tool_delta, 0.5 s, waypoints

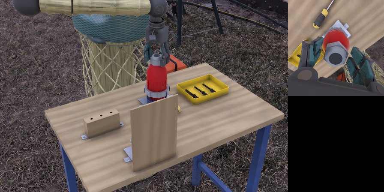R 39 693 1352, 0 100 0, -85 0 52, 72. Base. Camera 913, -1 54 84, 100 2 0

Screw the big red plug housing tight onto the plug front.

R498504465501499499499 B500500500
